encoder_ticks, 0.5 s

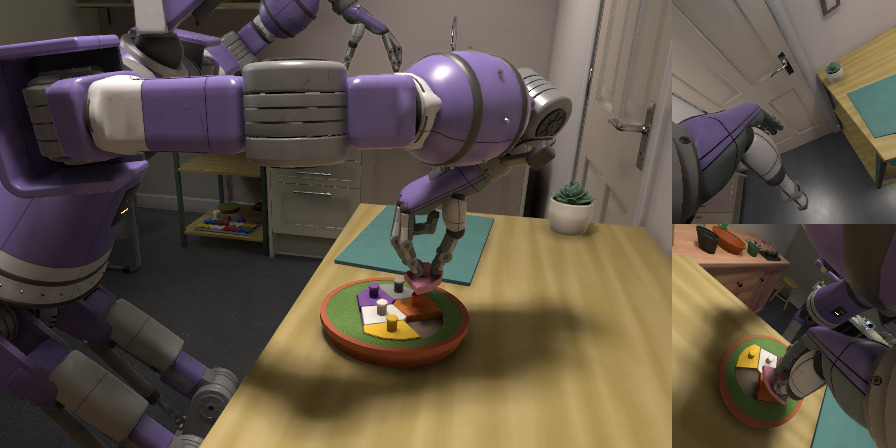R joints 131 31 -99 69 122 -115 -137, 511 -187 93, 0 1 -100, -100 2 0, 7, tips 15 35 124, 24 58 125, 7 57 125, -10 41 62. L joints 114 93 -40 96 92 -91 4, 426 499 278, 0 0 -100, -100 0 0, 96, tips 15 12 123, 21 -106 124, 4 -106 125, -13 -107 122. Torso joints 299. Base. Camera 441 -824 381, -7 93 -35, 100 7 1
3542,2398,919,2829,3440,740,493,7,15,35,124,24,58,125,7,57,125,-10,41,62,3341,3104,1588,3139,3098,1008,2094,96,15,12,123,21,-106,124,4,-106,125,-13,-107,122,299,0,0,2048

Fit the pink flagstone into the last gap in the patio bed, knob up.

3593,2413,808,2843,3428,751,344,0,15,39,123,24,56,125,6,56,125,-10,41,62,3340,3105,1587,3139,3098,1009,2094,96,15,12,123,21,-106,124,4,-106,125,-13,-107,122,299,0,0,2048
